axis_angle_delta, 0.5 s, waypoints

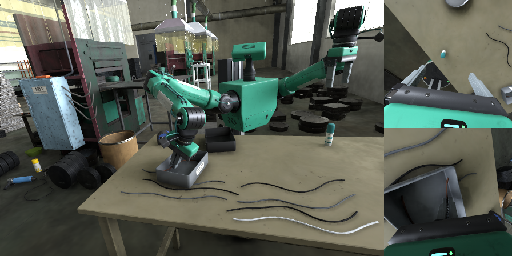R 335 -694 36, -40 -20 -90, -80 -40 44, 3. L 570 -96 271, 0 0 -100, 0 -100 0, 110. Camera 912 -938 398, -81 47 -34, 52 85 -8

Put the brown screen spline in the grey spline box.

right position: -0.1 -0.1 -0.7; rotation: -0.52 0.86 0.01 4.0; gripper: 0.3
left position: 0.0 0.0 0.0; rotation: -0.97 -0.25 0.05 0.1
